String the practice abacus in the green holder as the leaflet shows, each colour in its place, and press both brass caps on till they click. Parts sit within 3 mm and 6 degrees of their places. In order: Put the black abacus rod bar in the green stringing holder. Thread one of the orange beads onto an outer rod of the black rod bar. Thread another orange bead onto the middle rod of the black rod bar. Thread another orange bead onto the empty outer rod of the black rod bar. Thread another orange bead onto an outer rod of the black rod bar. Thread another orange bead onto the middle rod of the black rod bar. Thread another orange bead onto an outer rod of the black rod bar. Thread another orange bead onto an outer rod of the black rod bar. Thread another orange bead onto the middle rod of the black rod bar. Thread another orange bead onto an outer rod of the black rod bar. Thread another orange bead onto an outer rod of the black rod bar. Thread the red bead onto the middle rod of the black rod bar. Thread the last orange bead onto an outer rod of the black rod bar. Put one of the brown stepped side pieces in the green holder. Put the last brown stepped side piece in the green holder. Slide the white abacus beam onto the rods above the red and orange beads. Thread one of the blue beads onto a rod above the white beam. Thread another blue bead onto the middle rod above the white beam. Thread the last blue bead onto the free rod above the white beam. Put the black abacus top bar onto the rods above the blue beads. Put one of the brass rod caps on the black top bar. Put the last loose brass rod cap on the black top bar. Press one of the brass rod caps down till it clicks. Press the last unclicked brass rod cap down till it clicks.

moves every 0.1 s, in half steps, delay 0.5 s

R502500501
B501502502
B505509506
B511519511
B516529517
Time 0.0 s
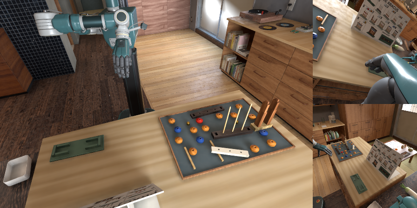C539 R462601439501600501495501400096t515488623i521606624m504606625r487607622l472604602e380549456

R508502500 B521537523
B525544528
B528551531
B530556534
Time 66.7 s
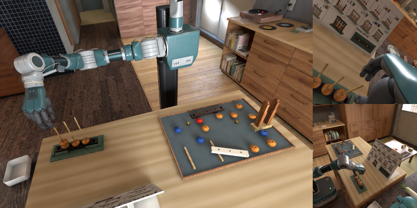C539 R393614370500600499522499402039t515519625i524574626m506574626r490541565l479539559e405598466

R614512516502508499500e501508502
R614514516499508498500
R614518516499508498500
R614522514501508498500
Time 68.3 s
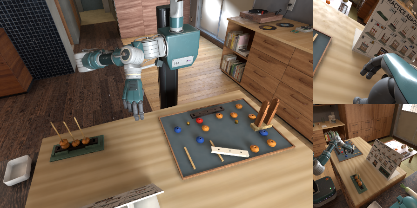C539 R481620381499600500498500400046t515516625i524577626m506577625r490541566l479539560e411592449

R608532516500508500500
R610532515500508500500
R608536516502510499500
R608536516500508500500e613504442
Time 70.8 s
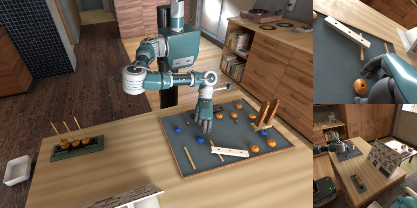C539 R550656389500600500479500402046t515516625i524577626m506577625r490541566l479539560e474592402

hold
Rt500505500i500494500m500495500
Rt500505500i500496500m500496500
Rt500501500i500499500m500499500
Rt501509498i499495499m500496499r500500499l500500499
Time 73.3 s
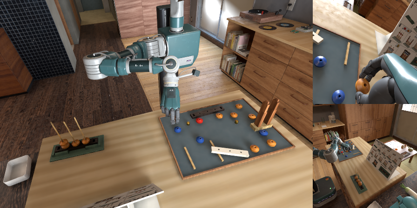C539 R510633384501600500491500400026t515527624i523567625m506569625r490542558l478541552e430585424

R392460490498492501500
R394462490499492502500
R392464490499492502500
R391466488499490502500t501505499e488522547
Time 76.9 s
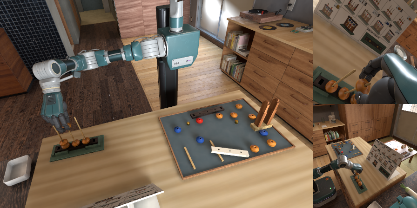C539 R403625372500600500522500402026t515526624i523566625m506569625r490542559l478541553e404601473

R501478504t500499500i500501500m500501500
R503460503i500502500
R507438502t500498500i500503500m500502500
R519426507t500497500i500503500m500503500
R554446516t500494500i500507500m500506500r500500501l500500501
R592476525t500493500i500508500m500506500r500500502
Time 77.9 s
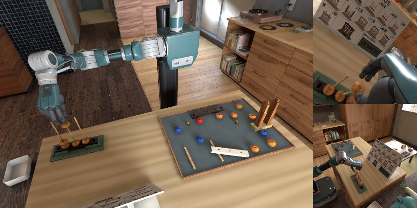C539 R405613373500600500522500402031t515524624i523569625m507571625r490542559l478541553e404599469

R612512531r500500502l500500502
R614512531r500500502l500500502
R614514531r500500502
R614514529l500500501e503492474
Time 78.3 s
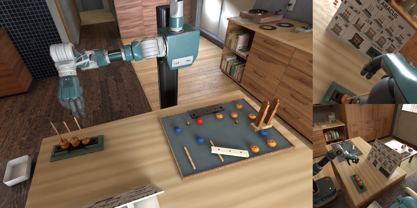C539 R425611378499600500522500402045t515517624i524577625m507577625r490542561l479539556e404601472

R612516531r500499501e510490462
R612516531
R612516531r500499501
R614516531r500499501
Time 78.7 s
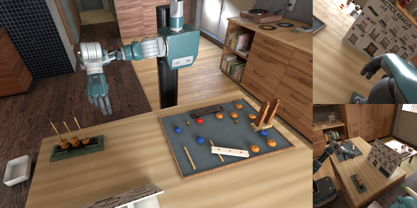C539 R448614384500600500522500402046t515517624i524577625m507577625r490542564l479539558e404600471

R614516531
R612518531502498499500
R612518531
R612518531e563456406
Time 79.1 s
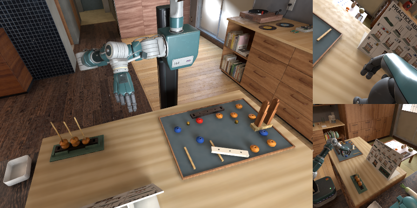C539 R471617390500600500522500402046t515517624i524577625m507577625r490541565l478539559e405597463

R612518531e575454405
R612518531e590458405
R613520533e603466407
R612518531e615470414
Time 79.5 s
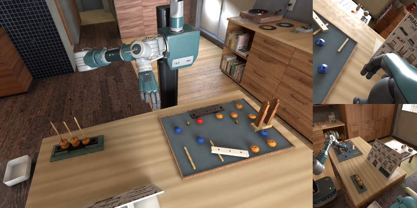C539 R494621396500600500522500403046t515517624i524577625m507577625r490540566l478539559e412590447

R610520532e622476425
R610520532502500499500e628482436
R611520534e631488447
R610520532e634490461
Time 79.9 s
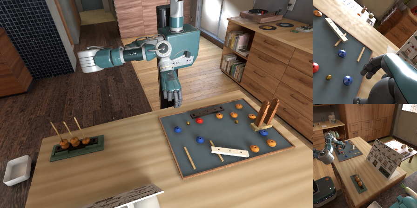C539 R517625402500600500523500403046t515517624i524577625m507577625r490540566l478539559e428580426

R610522532
R610522532
R610522532
R610524532
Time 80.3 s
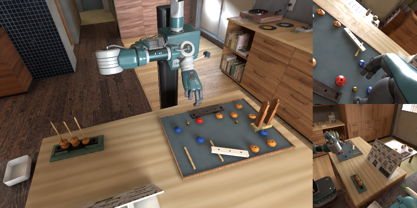C539 R540629408500600500523500403046t515517624i524577625m507577625r490540566l478539559e455575410

R610524532e617510509
R608526530
R604526530
R597528527e593540522
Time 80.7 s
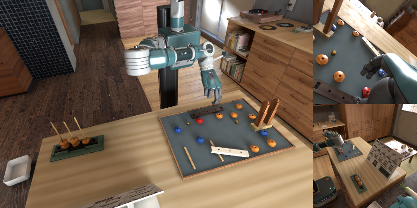C539 R563633414499600500523500403046t515517624i524577625m507577625r490540566l478539559e483574403

R574526519e567548517
R547522512e542542511
R521514507e518518505
Re504506501
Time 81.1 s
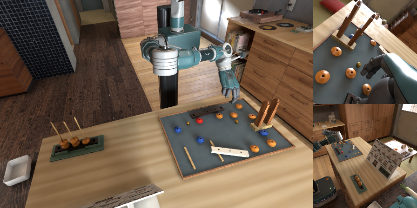C539 R586638421500600500523500403046t515517624i524577625m507577625r490540566l478539559e508576405

hold
hold
hold
hold
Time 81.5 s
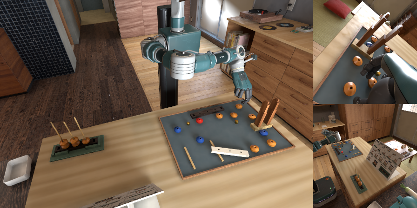C539 R602644425499600500523500403046t515517624i524577625m507577625r490540566l478539559e524585410

hold
R499500502
hold
hold
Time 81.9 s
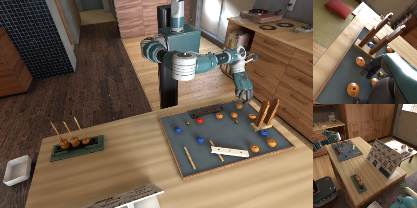C539 R602645425500600500523500403046t515517624i524577625m507577625r490540566l478539559e524585409

hold
R500516500e499528496
R500532500e498550494
R500542500e499548496
R500540500e499546496
R499536502
R498530501e496542499
R500518500
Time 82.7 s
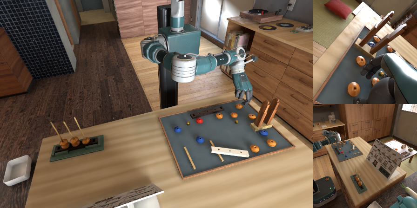C539 R602648425500600500523500403046t515517624i524577625m507577625r490540566l478539559e524590409

R501508502
hold
hold
Rt500503500i500497500m500498500
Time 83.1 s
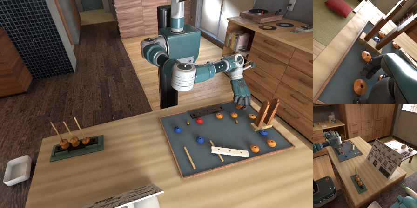C539 R602655425500600500523500403046t515517624i524577625m507577625r490540566l478539559e524597409

Rt500505500i500495500m500496500
Ri500495500m500496500
Rt500504500i500495500m500496500
Rt500504500i500495500m500496500
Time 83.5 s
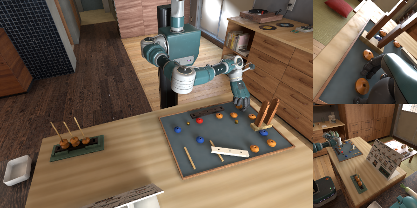C539 R602656425500600500523500403046t515517624i524577625m507577625r490540566l478539559e524600409

Rm500496500
Rt500501500i500499500m500499500
Rt500508498i500496499m500497499r500500499
Rt501518496i499491498m499492498r500500497l501501498
Rt502524492i499487496m499489496
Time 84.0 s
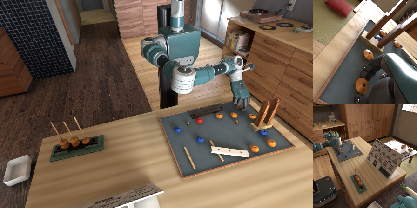C539 R602656425500600500523500403036t515521624i523572625m507573625r490540566l478539559e524600409

Rt502521494r500500497l501501497
Rt502516496i499488497m500492498r500500497
R498496501t501509498i499493498m501496499r500500497l500500498
R496484501t501508498i498494499m501497500r500500497l500500498
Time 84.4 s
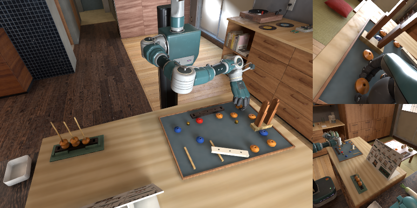C539 R602656425500600500523500403030t515524624i524568625m506570625r490540566l478539559e524600409

R489468499t501506499i498495499m500499500r500500497l500500498
R461458492t500504499i499496499l500501498
R431458484t500503500i499496500m500499500r500501498l500501498
R406460476i500497500m501500500r499502500
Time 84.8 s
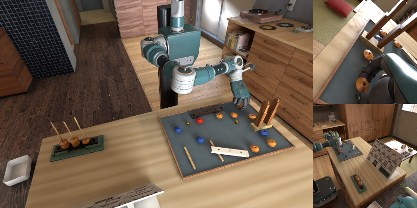C539 R602656425500600500523500403025t515527624i524567625m506567624r490540562l479540556e524600409

R399462474l500500501
R396464475t501504499r500501502e390472478
R396468477t501503499r500500502l500499502e391472487
R396468475t501502499i499498499e384476494
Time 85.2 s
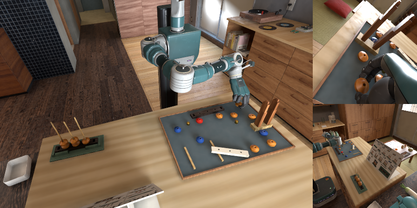C539 R599651424500600500523500403027t515526624i524568625m506567625r490540559l479540554e521597407

R398468474t500501500r500499502l501499502e380482502
R398472474m499500500r500499502e377490511
R398470474t501505499i500497499m499499499e373488522
R396470475t501508498i500496499m500498499r500501499l500500499e370492534
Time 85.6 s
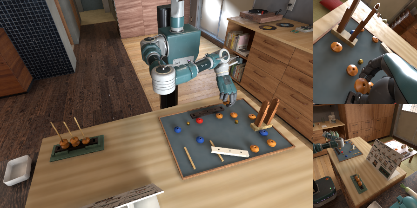C539 R579643418501600500523500403028t515525624i524567626m507568625r490542559l478541553e501593401

R396470475m500497499r500501497l500501498e370492546
R396472475t501509498i499495499e369496559
R398472474m500497499r500501497l500501498e372500570
R398470474t501507499r500501497l500501498e377504581
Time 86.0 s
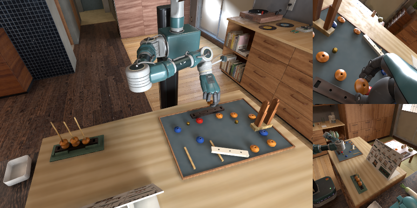C539 R557637413501600500523500403029t515524624i523567625m507568625r490541562l479540556e476590401

R395472473498502501500
R395472473m500498500
R396474475
R398472474
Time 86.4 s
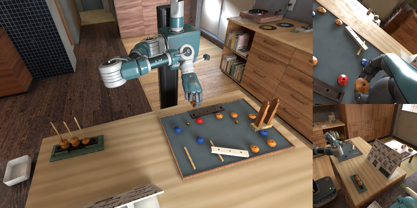C539 R535631407500600501523500403027t515525624i524567625m506568625r490542560l479541554e449588410

R396474475
R395474473t500506499i500496499
R395474473t500505499m500499499
R395474473t500504499i500497499r500500501l501499501
